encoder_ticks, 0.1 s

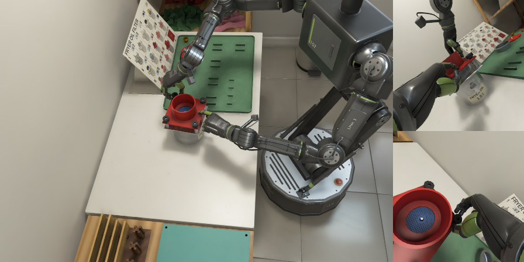R joints 81 38 -91 82 49 -69 73, 624 -228 925, -1 0 -100, 95 -32 -1, 29, tips 15 25 125, 24 69 125, 6 69 125, -10 40 66, -21 39 59. L joints 36 19 -48 81 80 -30 -45, 550 -51 875, 28 -51 -81, -40 71 -58, 0, tips 33 -78 95, 29 -110 121, 5 -40 64, -10 -38 58, -22 -37 55. Torso joints 446. Base. Camera 823 773 2087, -15 -55 -82, -92 38 -9
2971,2478,1013,2981,2606,1266,2873,29,15,25,125,24,69,125,6,69,125,-10,40,66,-21,39,59,2458,2263,1507,2969,2960,1707,1541,0,33,-78,95,29,-110,121,5,-40,64,-10,-38,58,-22,-37,55,446,0,0,2048

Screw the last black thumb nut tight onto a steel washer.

2973,2536,1007,2975,2735,1447,2549,29,15,25,124,24,69,125,6,69,125,-10,40,66,-21,39,59,2459,2262,1504,2961,2957,1704,1539,0,33,-78,95,28,-101,124,5,-40,64,-10,-38,58,-22,-38,55,448,0,0,2048
